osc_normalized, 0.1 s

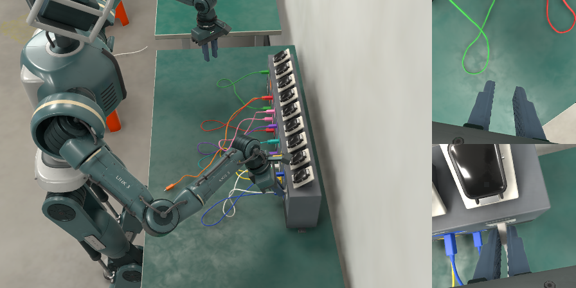R 593 -193 121, 47 0 -88, 0 -100 0, 9. L 410 374 178, 5 -7 -100, -82 -58 -1, 24. Base. Camera 407 -1257 1427, 0 69 -72, 100 -3 -2

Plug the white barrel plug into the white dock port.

[0.000, 0.000, 0.000, 0.000, 0.000, 0.000, 0.63, 0.000, 0.000, 0.000, 0.000, 0.000, 0.000, 0.62, 0.000, 0.000, 0.000]
